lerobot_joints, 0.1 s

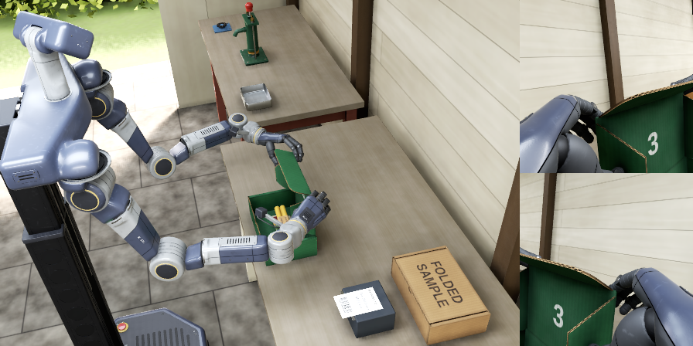R joints 12 32 0 59 80 -62 -53, 640 -109 202, 22 75 -62, 77 25 58, 55, tips 14 12 125, 21 81 126, 4 83 125, -12 79 122, -28 82 110. L joints -1 31 22 62 70 -67 -54, 637 109 201, 24 -75 -62, -78 23 -58, 49, tips 14 -16 124, 21 -79 125, 4 -81 125, -12 -77 122, -27 -78 109. Torso joints 660. Base. Camera 340 -1298 1314, 11 77 -62, 98 -20 -8
{"right_j1.pos": 12.0, "right_j2.pos": 31.7, "right_j3.pos": 0.0, "right_j4.pos": 59.1, "right_j5.pos": 80.1, "right_j6.pos": -61.8, "right_j7.pos": -52.8, "right_grip.pos": 58, "right_thumb_x.pos": 13.6, "right_thumb_y.pos": 11.9, "right_thumb_z.pos": 124.6, "right_index_x.pos": 20.7, "right_index_y.pos": 81.4, "right_index_z.pos": 125.6, "right_middle_x.pos": 4.0, "right_middle_y.pos": 83.2, "right_middle_z.pos": 125.0, "right_ring_x.pos": -12.5, "right_ring_y.pos": 78.9, "right_ring_z.pos": 121.6, "right_little_x.pos": -27.6, "right_little_y.pos": 81.8, "right_little_z.pos": 109.7, "left_j1.pos": -0.9, "left_j2.pos": 31.1, "left_j3.pos": 22.0, "left_j4.pos": 61.5, "left_j5.pos": 69.8, "left_j6.pos": -66.5, "left_j7.pos": -53.8, "left_grip.pos": 51, "left_thumb_x.pos": 13.7, "left_thumb_y.pos": -15.8, "left_thumb_z.pos": 124.2, "left_index_x.pos": 20.5, "left_index_y.pos": -79.1, "left_index_z.pos": 125.1, "left_middle_x.pos": 4.2, "left_middle_y.pos": -80.8, "left_middle_z.pos": 125.2, "left_ring_x.pos": -12.3, "left_ring_y.pos": -76.6, "left_ring_z.pos": 121.5, "left_little_x.pos": -27.4, "left_little_y.pos": -78.2, "left_little_z.pos": 109.3, "t1.pos": 659.9, "forward.pos": 0.0, "left.pos": 0.0, "turn_left.pos": 0.0}

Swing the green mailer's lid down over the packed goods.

{"right_j1.pos": 12.8, "right_j2.pos": 26.7, "right_j3.pos": 0.8, "right_j4.pos": 64.4, "right_j5.pos": 81.6, "right_j6.pos": -63.1, "right_j7.pos": -55.5, "right_grip.pos": 61, "right_thumb_x.pos": 14.8, "right_thumb_y.pos": 10.8, "right_thumb_z.pos": 124.6, "right_index_x.pos": 20.7, "right_index_y.pos": 83.6, "right_index_z.pos": 125.6, "right_middle_x.pos": 3.9, "right_middle_y.pos": 82.9, "right_middle_z.pos": 125.0, "right_ring_x.pos": -12.5, "right_ring_y.pos": 83.4, "right_ring_z.pos": 121.7, "right_little_x.pos": -27.6, "right_little_y.pos": 84.7, "right_little_z.pos": 109.3, "left_j1.pos": -2.4, "left_j2.pos": 25.3, "left_j3.pos": 23.1, "left_j4.pos": 67.6, "left_j5.pos": 73.0, "left_j6.pos": -66.3, "left_j7.pos": -55.9, "left_grip.pos": 60, "left_thumb_x.pos": 14.8, "left_thumb_y.pos": -11.2, "left_thumb_z.pos": 124.2, "left_index_x.pos": 21.0, "left_index_y.pos": -82.6, "left_index_z.pos": 125.1, "left_middle_x.pos": 4.2, "left_middle_y.pos": -82.4, "left_middle_z.pos": 125.2, "left_ring_x.pos": -12.3, "left_ring_y.pos": -82.8, "left_ring_z.pos": 121.5, "left_little_x.pos": -27.3, "left_little_y.pos": -84.8, "left_little_z.pos": 109.3, "t1.pos": 659.9, "forward.pos": 0.0, "left.pos": 0.0, "turn_left.pos": 0.0}
